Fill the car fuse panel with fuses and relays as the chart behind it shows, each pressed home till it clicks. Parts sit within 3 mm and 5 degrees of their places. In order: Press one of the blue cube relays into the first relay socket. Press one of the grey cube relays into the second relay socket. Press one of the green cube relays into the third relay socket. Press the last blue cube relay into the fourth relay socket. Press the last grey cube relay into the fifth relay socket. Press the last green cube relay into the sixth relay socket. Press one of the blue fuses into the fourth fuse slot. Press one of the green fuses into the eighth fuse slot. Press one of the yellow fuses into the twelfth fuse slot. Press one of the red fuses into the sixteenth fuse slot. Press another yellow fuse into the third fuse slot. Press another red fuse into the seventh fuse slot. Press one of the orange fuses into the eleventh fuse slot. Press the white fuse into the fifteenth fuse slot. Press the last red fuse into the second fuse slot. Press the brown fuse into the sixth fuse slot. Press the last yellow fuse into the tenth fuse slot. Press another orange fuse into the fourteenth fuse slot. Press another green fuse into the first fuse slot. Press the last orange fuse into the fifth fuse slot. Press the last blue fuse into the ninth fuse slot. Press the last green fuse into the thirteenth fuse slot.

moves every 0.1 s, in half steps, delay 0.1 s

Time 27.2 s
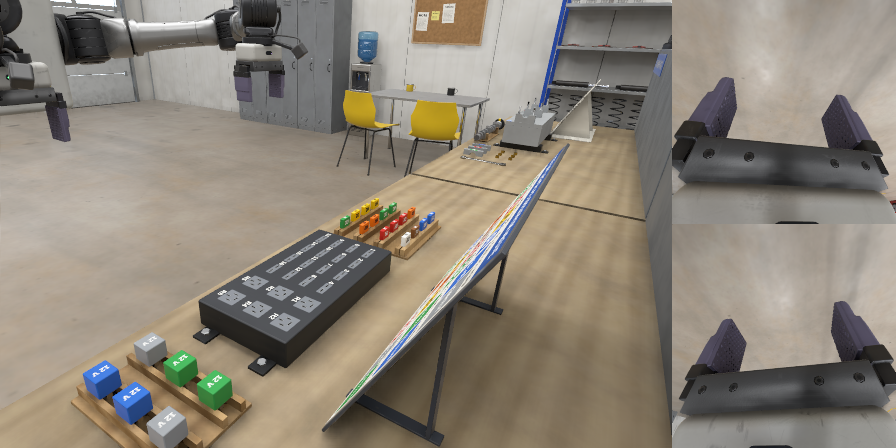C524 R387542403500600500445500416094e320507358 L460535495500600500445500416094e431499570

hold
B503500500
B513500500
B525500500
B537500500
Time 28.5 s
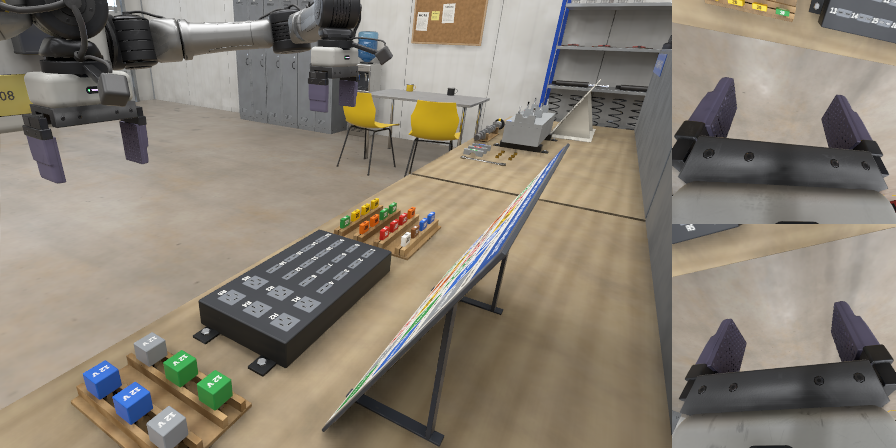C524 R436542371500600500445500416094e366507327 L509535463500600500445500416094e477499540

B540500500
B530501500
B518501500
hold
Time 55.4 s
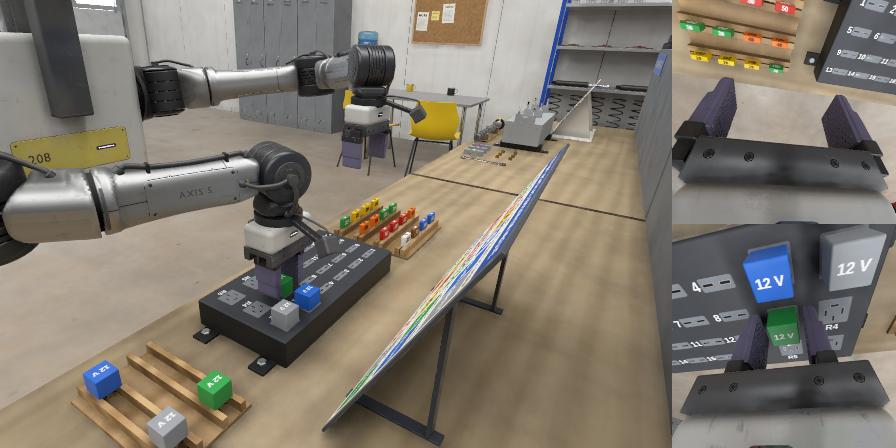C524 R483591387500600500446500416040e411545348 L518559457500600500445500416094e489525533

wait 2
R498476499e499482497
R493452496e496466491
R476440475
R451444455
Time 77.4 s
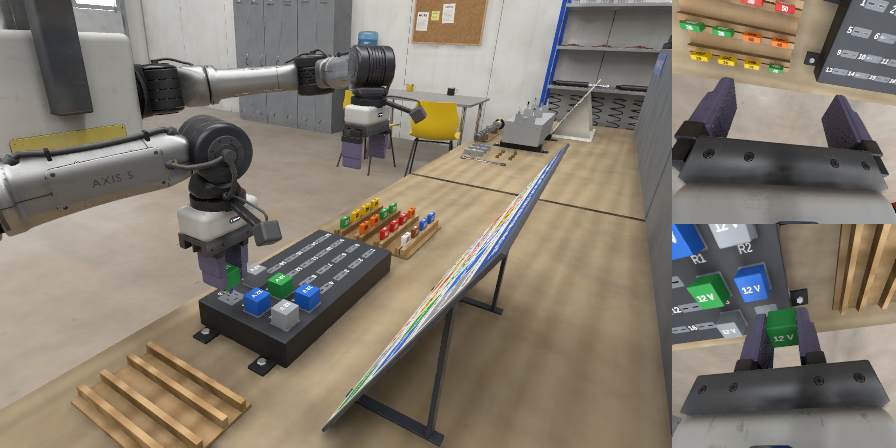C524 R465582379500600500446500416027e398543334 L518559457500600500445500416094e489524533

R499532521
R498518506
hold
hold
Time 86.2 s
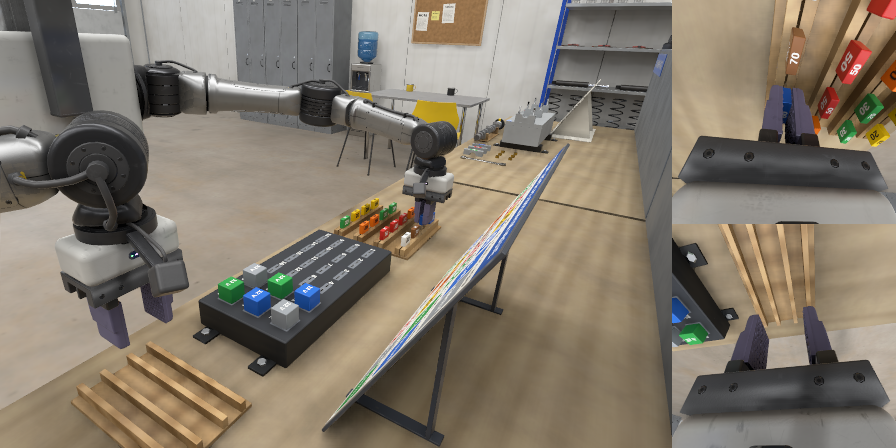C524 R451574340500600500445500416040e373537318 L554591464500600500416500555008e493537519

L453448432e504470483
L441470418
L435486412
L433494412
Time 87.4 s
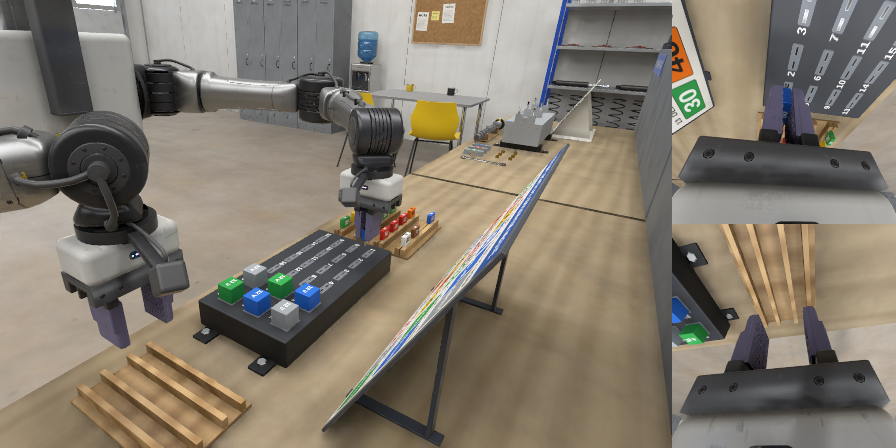C524 R451574340500600500445500416040e373537318 L514581410500600500416500554008e493533488

L438512418
L446522425
L462530448
L479530473
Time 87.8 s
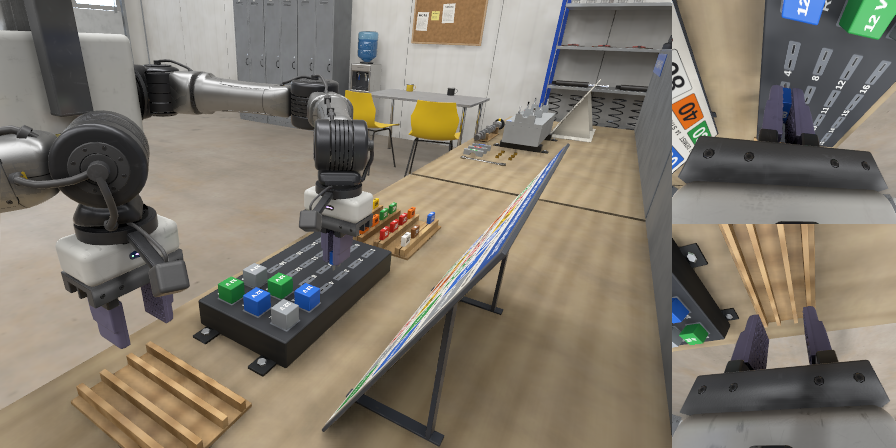C524 R451574340500600500445500416040e373537318 L502585393500600500416500554008e490536473

L494520491
L498508499
hold
L500500500
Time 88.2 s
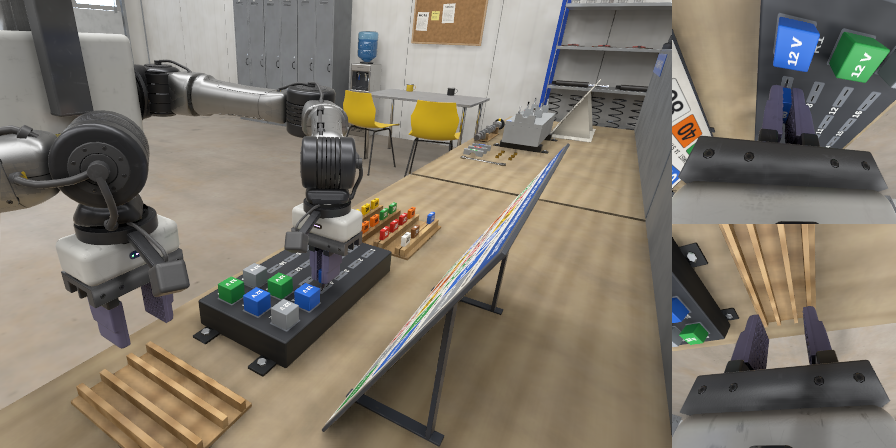C524 R451574340500600500445500416040e373537318 L500588391500600500416501554008e490537472

hold
L499500502
L496500502
hold
hold
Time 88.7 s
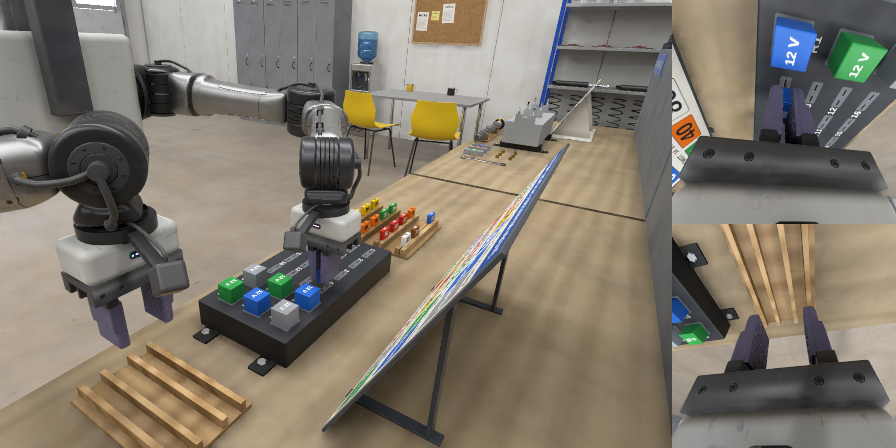C524 R451574340500600500445500416040e373537318 L500588391500600500416501554008e490537473

hold
L500502500
hold
L500504500
L500508500
L500512500
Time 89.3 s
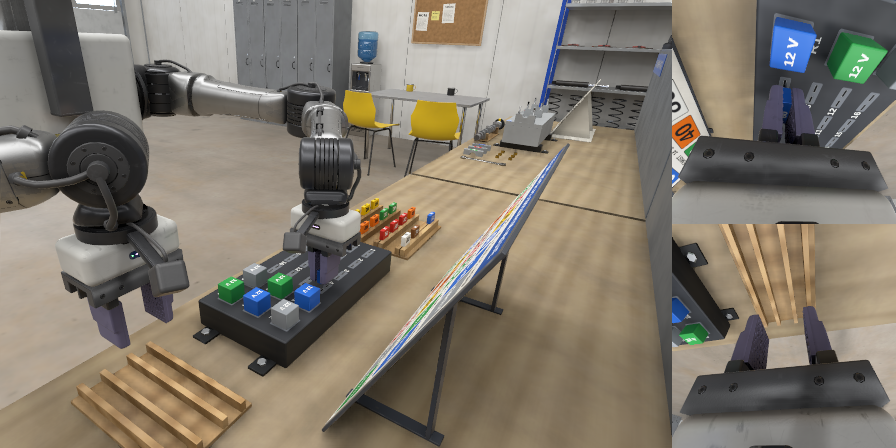C524 R451574340500600500445500416040e373537318 L500589391500600500416501554008e490538473

L500514500
hold
L499506502
hold
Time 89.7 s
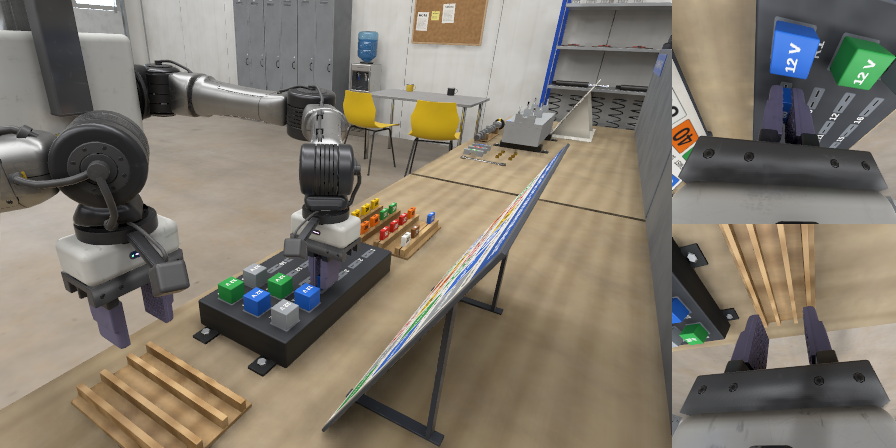C524 R451574340500600500445500416040e373537318 L500591391501600499416501554008e490539473

hold
L499514502
L499524502
L499528502
L499528502
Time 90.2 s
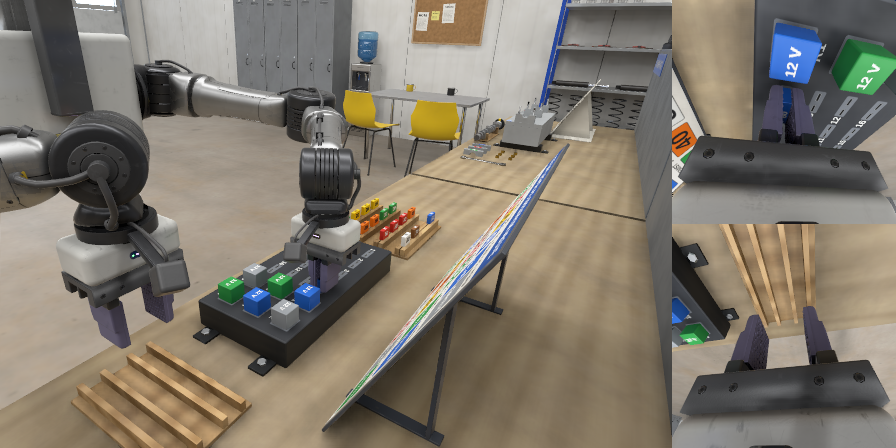C524 R451574340500600500445500416040e373537318 L500592391500600500416501554008e489540472

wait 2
L499516502500500500500
R497500501 L499504502
L499500502
L499496502
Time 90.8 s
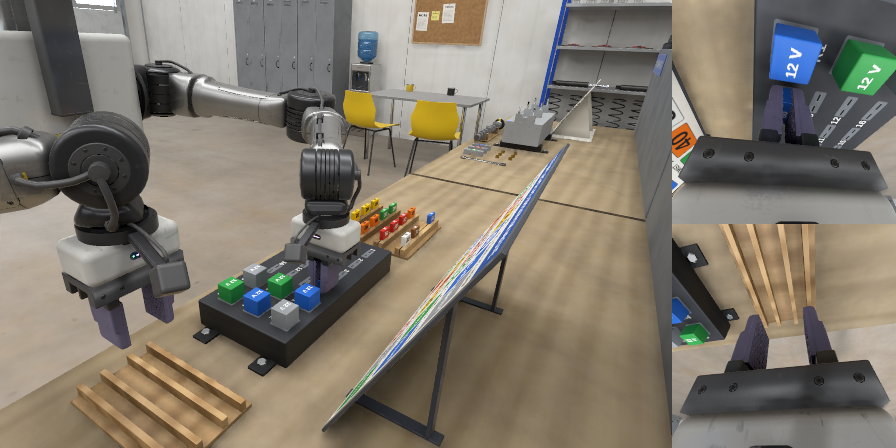C524 R451574340500600500445500416040e373537318 L500592391500600500416500554008e489540472

hold
hold
L499496502500500500514
Le501488498
hold
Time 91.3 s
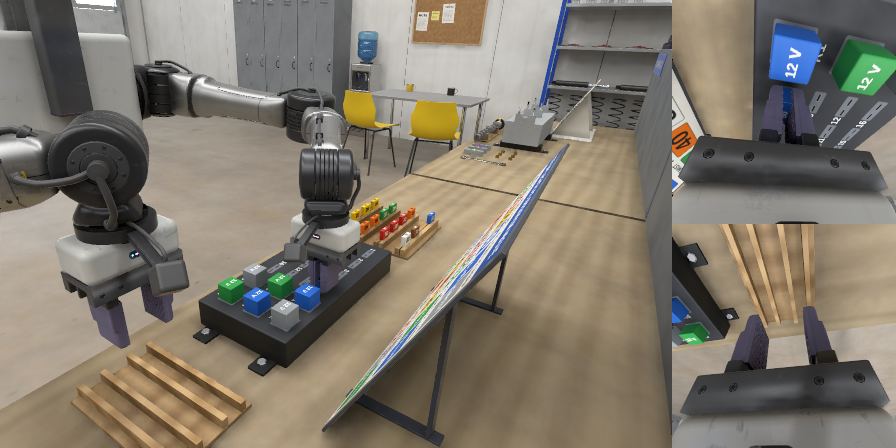C524 R451574340500600500445500416040e373537318 L500592391501600500416501554008e490539472

hold
hold
hold
hold
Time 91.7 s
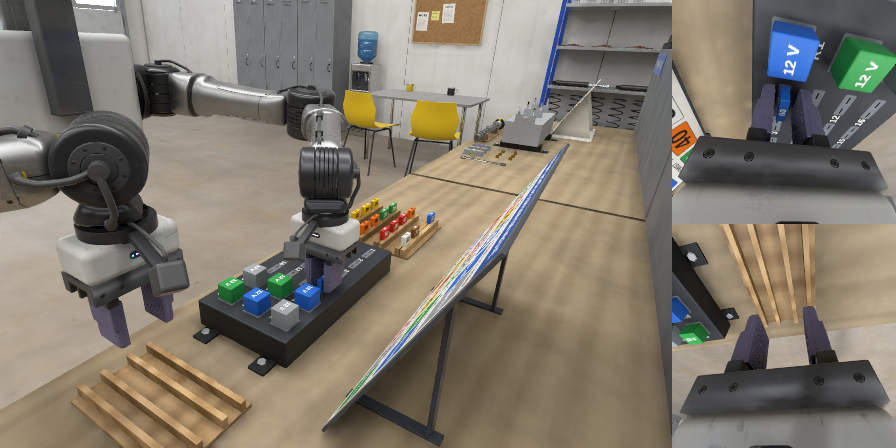C524 R451574340500600500445500416040e373537318 L500592391500600500416501554022e490538472

hold
L501480503
L502460511
L506454539
L510462570
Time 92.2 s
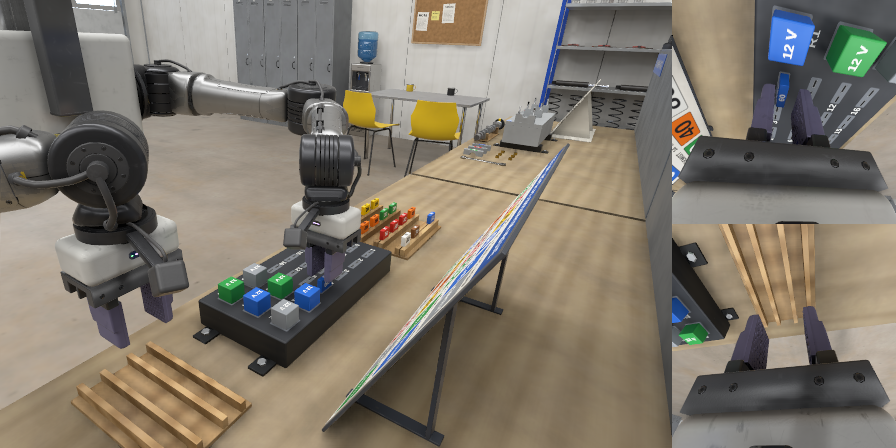C524 R451574340500600500445500416040e373537318 L500585395501600499416501554022e491535477

L513478591
L513490598
L514496597e512492597
L516498598
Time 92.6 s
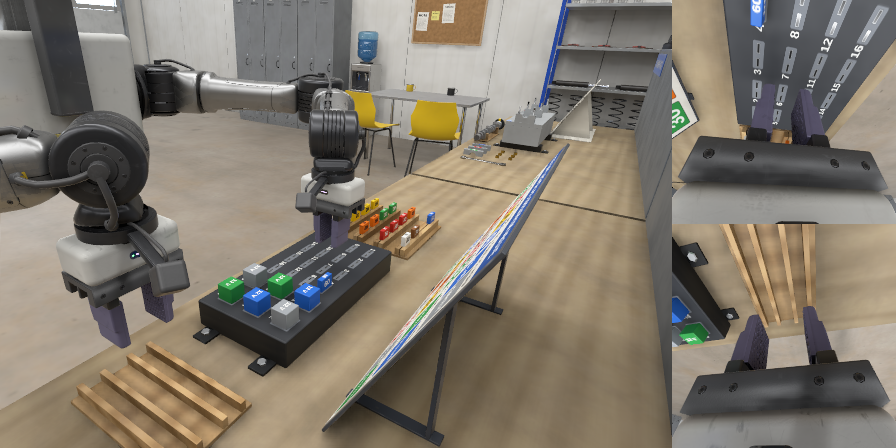C524 R451574340500600500445500416040e373537318 L503582415501600499416501554022e494533497

L515500600
L515502600
L513502598
L514502597
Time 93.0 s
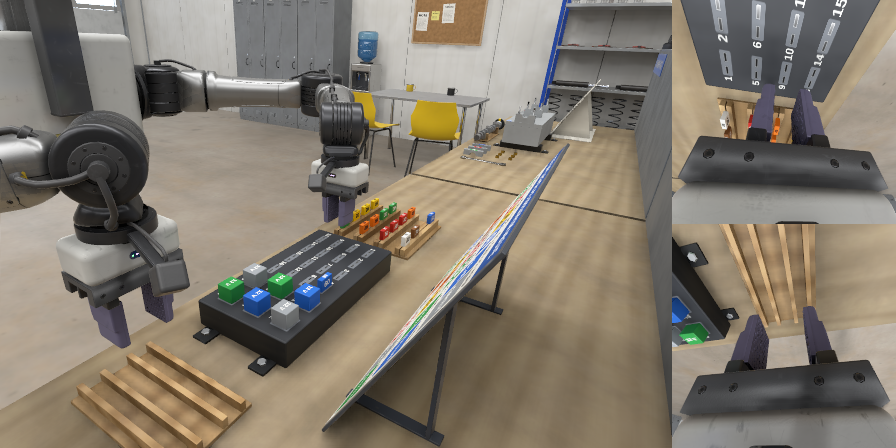C524 R451574340500600500445500416040e373537318 L506582437501600499416501554022e493534518

L514504597e480498587
L514510597e475498588
L514520590e473502580
L510530577502500501500
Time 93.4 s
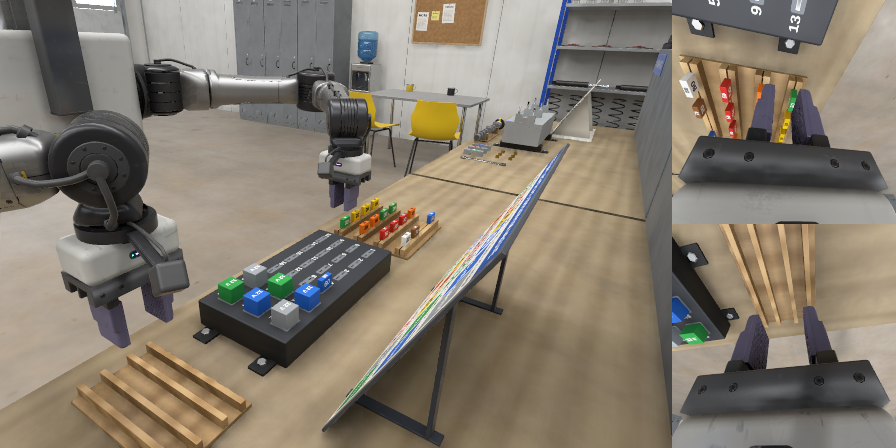C524 R451574340500600500445500416040e373537318 L509585460501600500416501554022e488534537

L506534551
L504532524
L503518507
L502506501
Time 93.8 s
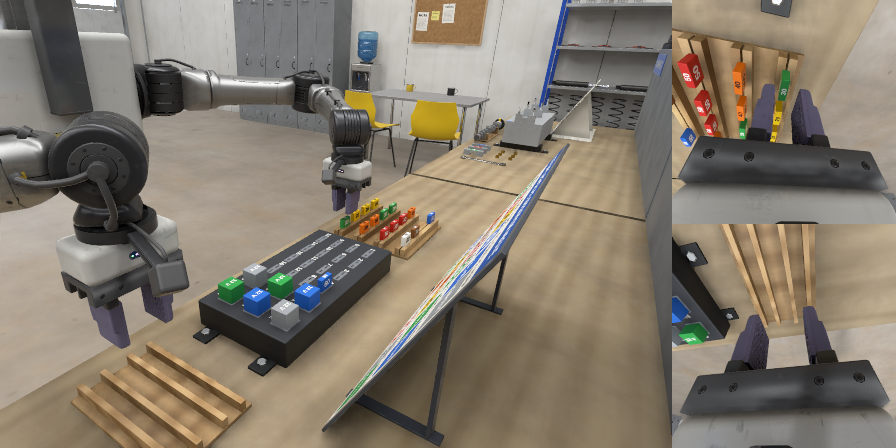C524 R451574340500600500445500416040e373537318 L510590465500600500416500554022e485536543

hold
hold
L500512500
L500526500
L499536502
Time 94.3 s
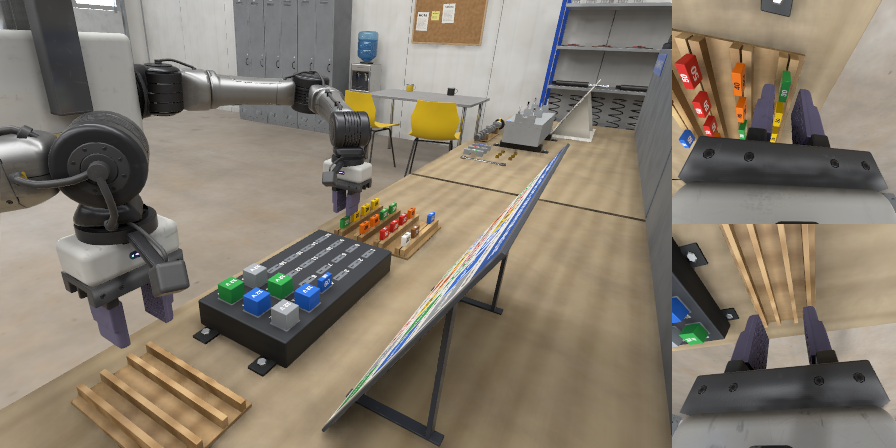C524 R451574340500600500445500416040e373537318 L510593465500600500416500554022e485537543

L499536502
L500524500
hold
hold
